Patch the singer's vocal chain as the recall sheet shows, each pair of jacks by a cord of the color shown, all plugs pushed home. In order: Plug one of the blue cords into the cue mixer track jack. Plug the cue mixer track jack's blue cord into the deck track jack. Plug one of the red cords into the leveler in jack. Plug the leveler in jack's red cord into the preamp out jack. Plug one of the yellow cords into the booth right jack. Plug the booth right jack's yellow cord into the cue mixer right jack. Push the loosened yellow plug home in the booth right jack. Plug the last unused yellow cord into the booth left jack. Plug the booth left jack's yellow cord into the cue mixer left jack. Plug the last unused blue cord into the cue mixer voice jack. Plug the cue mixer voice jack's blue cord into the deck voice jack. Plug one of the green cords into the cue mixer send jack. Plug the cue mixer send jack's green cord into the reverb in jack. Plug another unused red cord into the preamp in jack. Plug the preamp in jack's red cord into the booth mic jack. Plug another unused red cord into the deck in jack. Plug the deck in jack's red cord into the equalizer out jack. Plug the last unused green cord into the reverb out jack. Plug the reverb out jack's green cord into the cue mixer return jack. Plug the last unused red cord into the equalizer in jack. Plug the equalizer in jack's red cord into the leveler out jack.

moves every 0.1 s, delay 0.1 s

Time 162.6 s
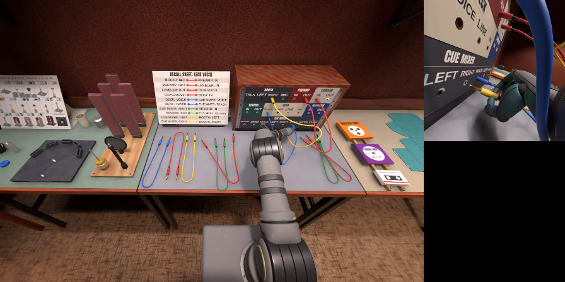C549 R601664404542575552588452498003t515527590i515547592m505538553e538596319 E500549

hold
R501499501501501500500
R501499503501502500500
R501500504
R501500505
R501500506
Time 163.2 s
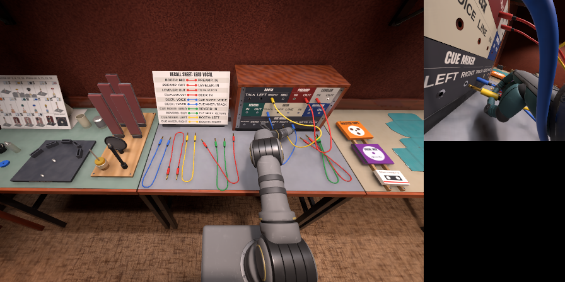C549 R602664405543574552588452496003t515527590i515547592m505538553e539597319 E500549

R501499507
R500499507
R500499506
R500499504
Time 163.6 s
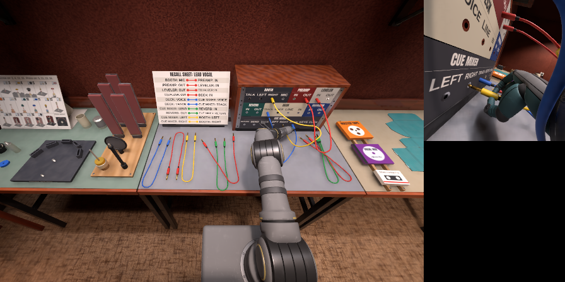C549 R602664407543574552588452496003t515527590i515547592m505538553e540600319 E500549

hold
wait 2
R500500501t500507497i501493496
Rt501512494i503488492m500500501
Rt501510495i502490493
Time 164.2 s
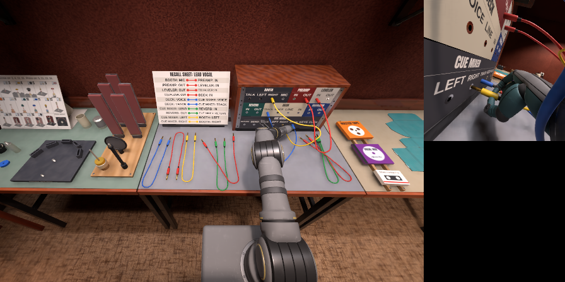C549 R602664408543574552588452496003t515527590i515547592m505538553e540600319 E500549

R500499502t501510495i502490494
R500499505
R500500509m500500499
R500500512
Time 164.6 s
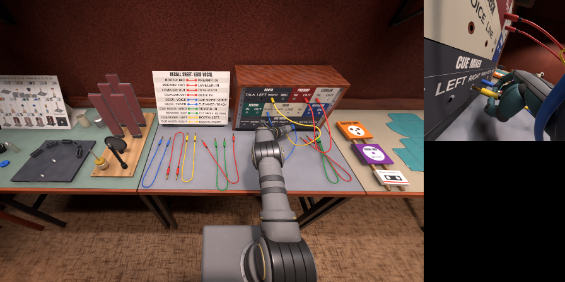C549 R602664409543574552588452496002t515528590i517546591m505538553e540601320 E500549

R500500515t501513494i501488493
R500500518t502515493i502486492
R500499519t502517491i502485490
R500499519t504518490i504483489
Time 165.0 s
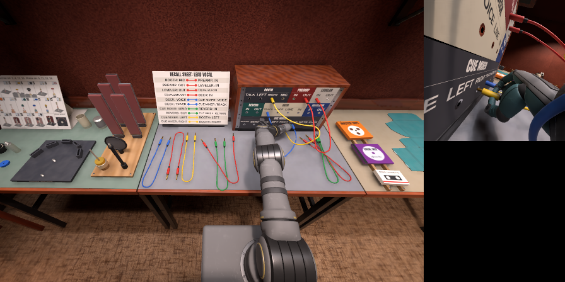C549 R602664412543574552588452495002t514528590i516546591m505538553e543607320 E500549

R500499516t504520489i504482487
R500499513t504521488i504481487
R500498511
Rt507520489
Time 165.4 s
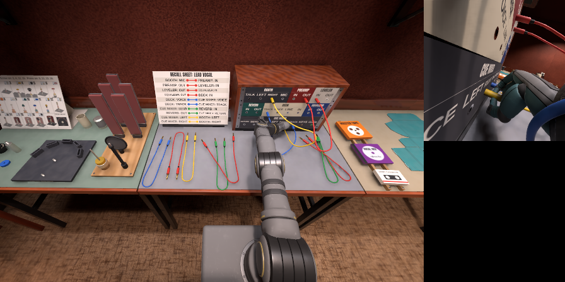C549 R602664417543574552588452495000t510529589i516546590m505538552e546616321 E500549

hold
hold
hold
hold
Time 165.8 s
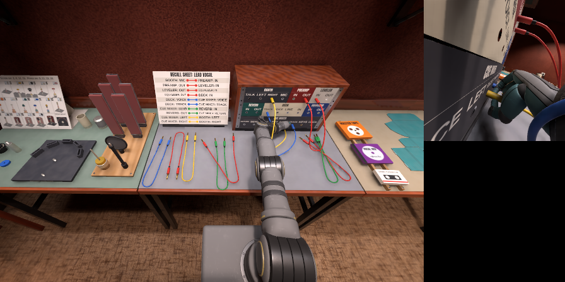C549 R602664418543574552588452495000t508529589i516545591m505538551e546619320 E500549

hold
hold
hold
hold
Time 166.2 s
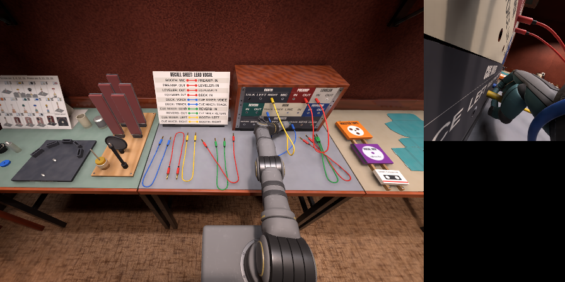C549 R602664418543574552588452495000t508529589i516545591m505538551e547619320 E500549

hold
hold
hold
hold
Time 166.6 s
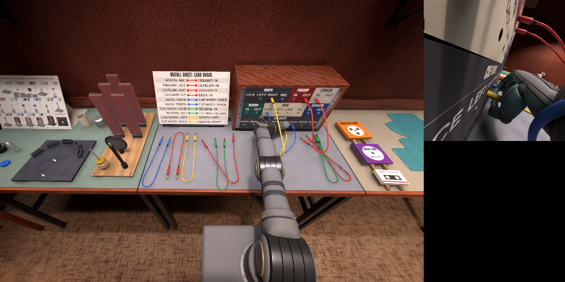C549 R602664418543574552588452495000t508529589i516545590m505538551e546619320 E500549

hold
hold
hold
hold
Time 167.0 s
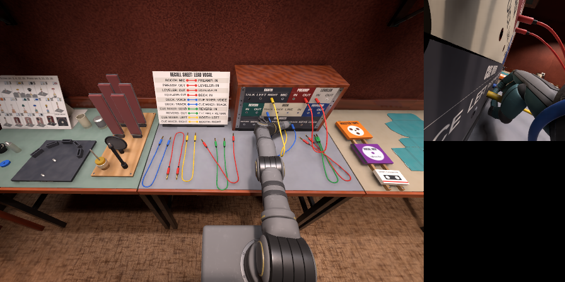C549 R602664418543574552588452495000t508529590i516544590m505538550e546620320 E500549

R498499503
R498499501
R498499499
R498499498
